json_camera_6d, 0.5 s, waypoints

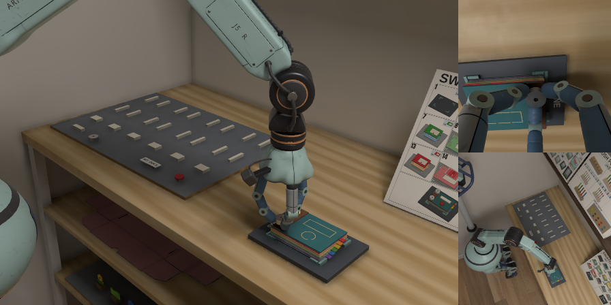R 98 120 947, -1 90 44, -19 -43 88, 19, tips 0 -16 146, 16 9 146, -15 10 146. Base. Camera 580, 2 -90 -44
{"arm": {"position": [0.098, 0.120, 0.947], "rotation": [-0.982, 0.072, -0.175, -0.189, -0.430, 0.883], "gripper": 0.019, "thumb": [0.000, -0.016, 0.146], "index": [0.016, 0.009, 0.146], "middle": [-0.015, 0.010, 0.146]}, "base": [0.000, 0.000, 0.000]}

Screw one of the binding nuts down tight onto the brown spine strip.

{"arm": {"position": [0.096, 0.120, 0.948], "rotation": [-0.560, -0.370, 0.741, 0.828, -0.237, 0.508], "gripper": 0.005, "thumb": [0.001, -0.011, 0.144], "index": [0.007, 0.004, 0.141], "middle": [-0.009, 0.005, 0.143]}, "base": [0.000, 0.000, 0.000]}
